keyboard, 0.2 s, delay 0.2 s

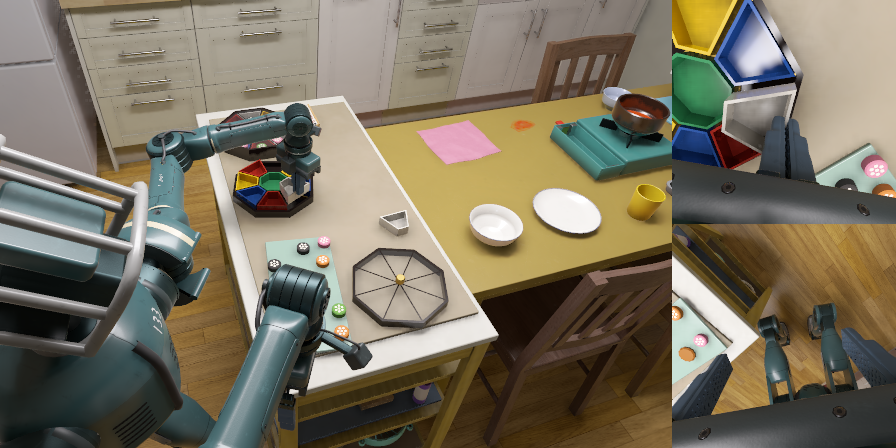R -19 684 368, 0 100 0, -18 0 -98, 110. L -53 858 1008, 0 100 1, 74 0 -67, 2. Base. Camera 937, 4 70 72, 100 -5 0

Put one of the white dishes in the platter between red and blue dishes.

L> f8 x2
